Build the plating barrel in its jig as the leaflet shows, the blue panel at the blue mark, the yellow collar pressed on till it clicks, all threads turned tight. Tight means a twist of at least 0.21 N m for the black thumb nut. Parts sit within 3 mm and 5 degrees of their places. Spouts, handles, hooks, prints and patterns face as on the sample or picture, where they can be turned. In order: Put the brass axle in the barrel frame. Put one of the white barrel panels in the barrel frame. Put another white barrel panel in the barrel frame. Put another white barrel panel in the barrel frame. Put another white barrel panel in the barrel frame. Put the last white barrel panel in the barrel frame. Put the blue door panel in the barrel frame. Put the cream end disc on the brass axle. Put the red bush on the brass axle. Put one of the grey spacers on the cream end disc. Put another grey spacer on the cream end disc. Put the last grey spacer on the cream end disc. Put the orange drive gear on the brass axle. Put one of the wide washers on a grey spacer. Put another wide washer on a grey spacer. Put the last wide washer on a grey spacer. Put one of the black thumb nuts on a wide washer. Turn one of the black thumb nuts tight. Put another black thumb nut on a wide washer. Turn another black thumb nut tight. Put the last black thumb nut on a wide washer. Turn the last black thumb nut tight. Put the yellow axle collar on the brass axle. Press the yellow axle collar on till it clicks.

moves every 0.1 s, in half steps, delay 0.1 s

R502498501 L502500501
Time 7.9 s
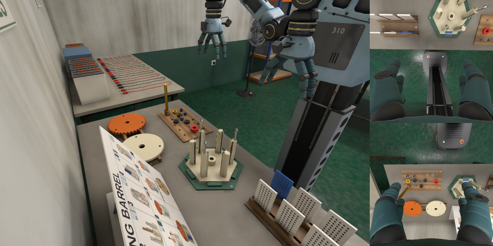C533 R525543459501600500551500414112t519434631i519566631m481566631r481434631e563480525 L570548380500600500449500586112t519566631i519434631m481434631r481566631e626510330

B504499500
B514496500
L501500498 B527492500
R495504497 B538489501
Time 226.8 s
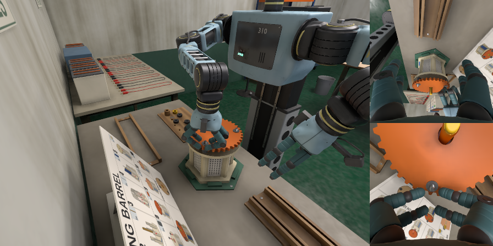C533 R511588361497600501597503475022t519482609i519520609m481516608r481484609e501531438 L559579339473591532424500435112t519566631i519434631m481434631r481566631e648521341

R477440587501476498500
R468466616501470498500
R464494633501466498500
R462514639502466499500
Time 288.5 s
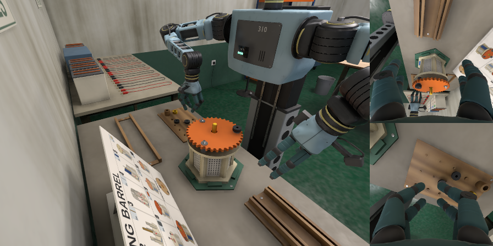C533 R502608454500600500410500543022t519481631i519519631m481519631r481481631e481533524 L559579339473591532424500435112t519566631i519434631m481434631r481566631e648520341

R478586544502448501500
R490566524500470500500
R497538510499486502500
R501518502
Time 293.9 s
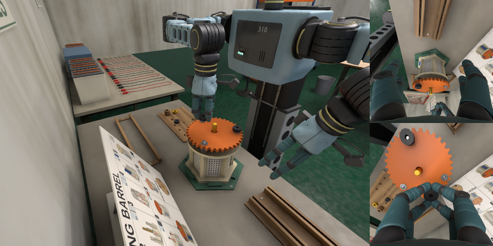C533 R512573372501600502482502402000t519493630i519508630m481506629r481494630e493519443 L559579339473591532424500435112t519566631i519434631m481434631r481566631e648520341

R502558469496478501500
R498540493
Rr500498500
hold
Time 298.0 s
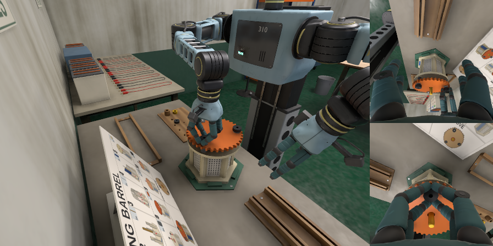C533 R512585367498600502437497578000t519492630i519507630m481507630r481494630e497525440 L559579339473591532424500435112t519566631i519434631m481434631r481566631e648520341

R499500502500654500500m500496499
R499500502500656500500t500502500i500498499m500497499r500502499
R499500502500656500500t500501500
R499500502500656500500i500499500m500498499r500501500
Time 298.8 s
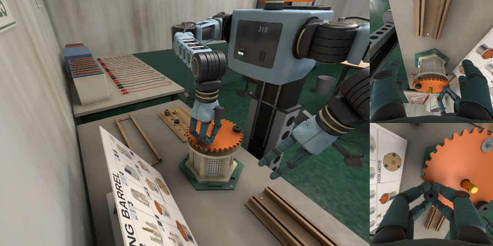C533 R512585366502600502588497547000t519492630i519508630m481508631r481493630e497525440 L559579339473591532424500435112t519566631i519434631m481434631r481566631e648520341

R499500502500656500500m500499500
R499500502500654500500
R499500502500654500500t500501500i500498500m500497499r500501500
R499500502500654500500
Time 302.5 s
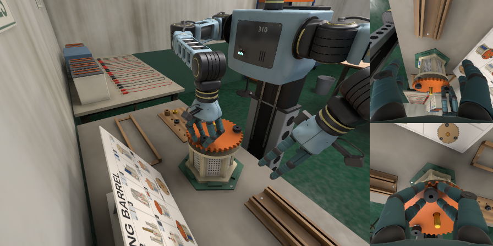C533 R512585366500600501414500551022t519481631i519519631m481519631r481481631e496524441 L559579339473591532424500435112t519566631i519434631m481434631r481566631e648520341

R501498502500352500500
R501498502500352500500
R501500504500354500500
R501500504500354500500
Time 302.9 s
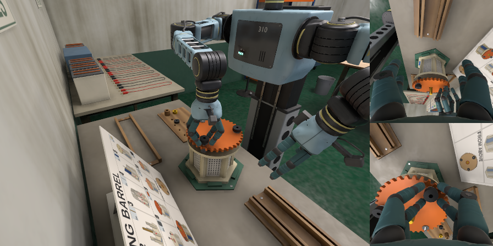C533 R512585366500600501405500469022t519481631i519519631m481519631r481481631e496524441 L559579339473591532424500435112t519566631i519434631m481434631r481566631e648520341

R499500504500354500500
R501498502500352500500
R501498502500352500500
R501498502502352501500
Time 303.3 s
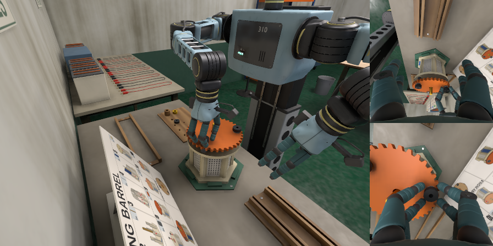C533 R512586366500600500459500409022t519481631i519519631m481519631r481481631e496524441 L559579339473591532424500435112t519566631i519434631m481434631r481566631e648520341

R501498502502378501500
R501498502500422500500
hold
hold
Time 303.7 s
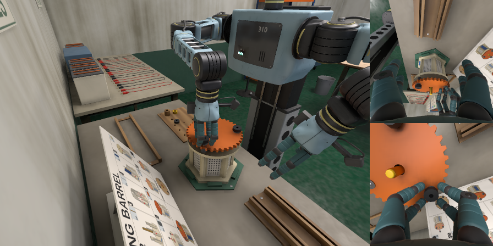C533 R512585366500600500513500401022t519481631i519519631m481519631r481481631e496524441 L559579339473591532424500435112t519566631i519434631m481434631r481566631e648520341

hold
hold
Rt500505500i500496500m500495500r500505500
R499500504500502500500
Rt500505500i500496500r500505500
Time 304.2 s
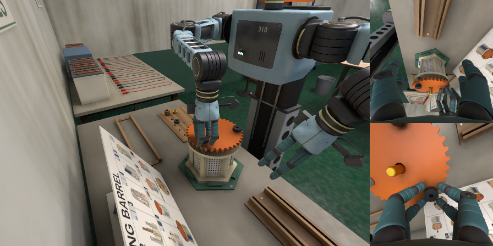C533 R512585366500600500513500401016t519484631i519517631m481516631r481484631e496524441 L559579339473591532424500435112t519566631i519434631m481434631r481566631e648520341

Rt500505500i500496500m500495500r500505500
R501498502500502500500t500505500i500496500m500495500r500505500
R501498502500504500500i500496500
R501498502500508500500t500501500i500498500m500499500r500501500
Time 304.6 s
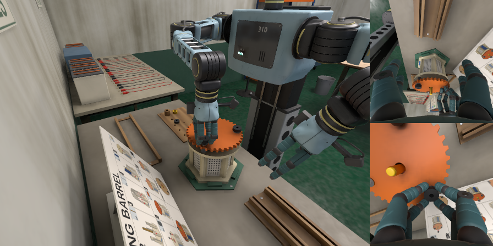C533 R512586366500600500512500401008t519488631i519513631m481511631r481489631e496524441 L559579339473591532424500435112t519566631i519434631m481434631r481566631e648520341

R501498502500518500500t500507497i500490496m500490496r500510496
R501500502500556500500t500510495i500487494m500487493r500514493
R501500502500598500500t500509496i500490495m500490495r500511495
R499498502500630500500i500490496
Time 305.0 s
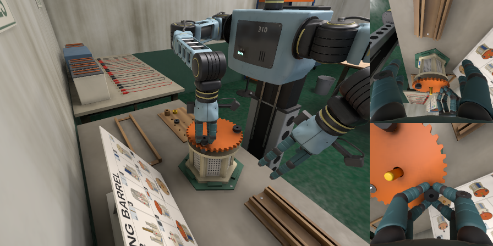C533 R512586366500600501486501401000t519492630i519508629m481506629r481493629e496524441 L559579339473591532424500435112t519566631i519434631m481434631r481566631e648520341

R499496502500642500500t499507497i500490495m500490495r500510495
R499496504498646499500t499507496i500489494m500488494r500512493
R499496504498646501500t499508496i500488494m500487494r500514493e501508498
R499496502498646501500t499509496i500487493m500486493r500515492
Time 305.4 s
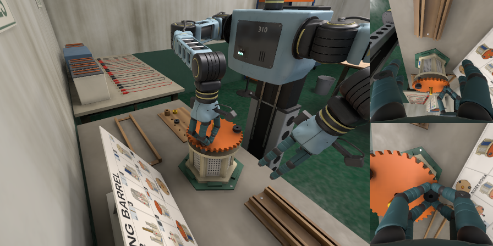C533 R512586366500600501418501443000t519493629i519507629m481506629r481494629e496524441 L559579339473591532424500435112t519566631i519434631m481434631r481566631e648520341

R499496502500646500500t499511495i500484492m500483491r500518491
R501496502500648500500
R501496502500648500500r500517491
R499496502499648502500i500486492m500485492
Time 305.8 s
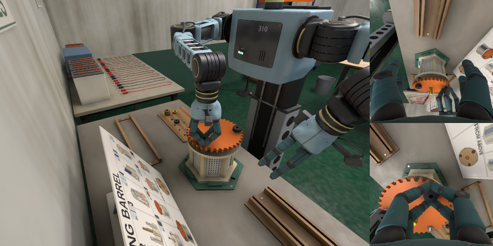C533 R512586366501600501406500533000t519495629i519506629m481505629r481494629e496525441 L559579339473591532424500435112t519566631i519434631m481434631r481566631e648520341

R499496502498646501500t500508497i500488494m500487494r500515493
R499496502498646501500t500506498i500490496m500488495r500513494
R499498502498646501500i500492496m500490495r500511495
R499498502500648500500t499503499i500493497m500491497r500509496
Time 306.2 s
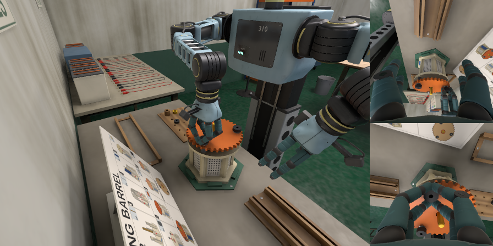C533 R512586366500600501461500592000t520495629i519506629m481506629r481494630e496525441 L559579339473591532424500435112t519566631i519434631m481434631r481566631e648520341

R498498501500648500500t499501500i500495498m500494498r500506498
R498498501500648500500t499500500i500498499m500496499r500504499
R498498501499646502500t499499500i500499499m500498499r500503499
R498498501499646502500t499499500i500499499m500499499r500501499
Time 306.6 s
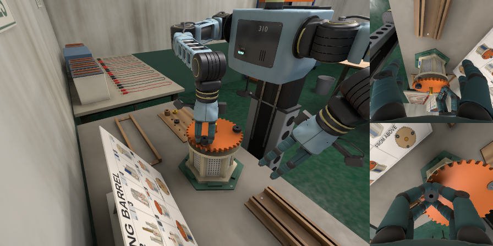C533 R512586366500600501542499591000t519494630i519508630m481507630r481494630e496525441 L559579339473591532424500435112t519566631i519434631m481434631r481566631e648520341

R498500501499646502500t499499501i500499500m500499500
R497500503500648500500t499498501i500500501m500499500r500499500
R499498504500648500500m500499500
R499500504500648500500m500499500
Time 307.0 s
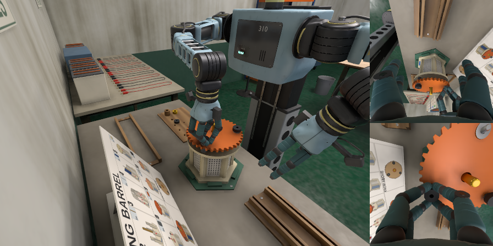C533 R512586366501600501596499529000t519493630i519508631m481508631r481493630e496526441 L559579339473591532424500435112t519566631i519434631m481434631r481566631e647520341

R499500502500646500500i500501500
R499500502499646502500
R499500502499646502500r500499501
R499500504499648502500m500499500
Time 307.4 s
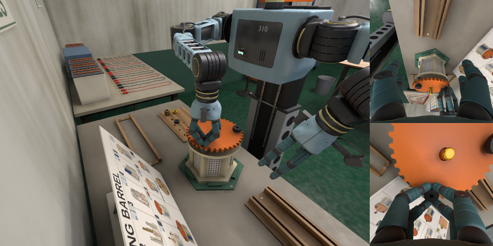C533 R512586366500600501590500457000t519493630i519508630m481508631r481493630e496526441 L559579339473591532424500435112t519566631i519434631m481434631r481566631e648520341

R499500504500640500500
R499500504498600499500r500499500
R499500504498556499500t500499500m500500499
R499500504500520500500
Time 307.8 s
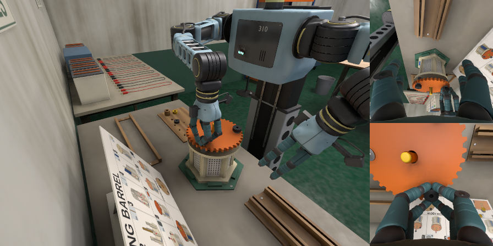C533 R512586366500600500547500412000t519493630i519508630m481508631r481493630e496526441 L559579339473591532424500435112t519566631i519434631m481434631r481566631e648520341

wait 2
Rm500499500
Rt499498500m500500501
Rt499494501i500505501m500504501r500494501
Rt499490501i500509501m500509501r500489501
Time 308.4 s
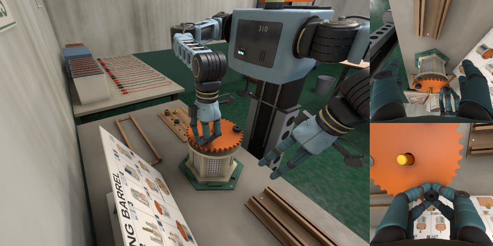C533 R512586366500600501546501411000t519492630i519508630m481509630r481493630e496526441 L559579339473591532424500435112t519566631i519434631m481434631r481566631e648520341

R499500502500498500500t500490501i500510501m500510501r500488501
R499500502500496500500t500493500i500510500m500509500
R501498502500494500500i500506500m500504500
R501498502498468499500t500499500i500502500
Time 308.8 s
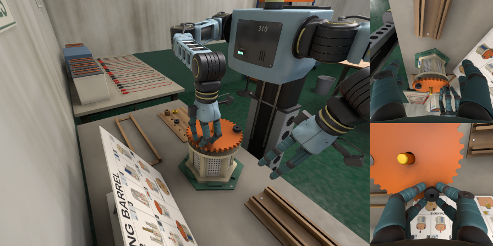C533 R512586366500600501547501412021t518481631i519519631m481518631r481482631e496526441 L559579339473591532424500435112t519566631i519434631m481434631r481566631e648520341

R501498502498426499500
R501498502500386500500
R501498504500362500500
R501498504500354500500
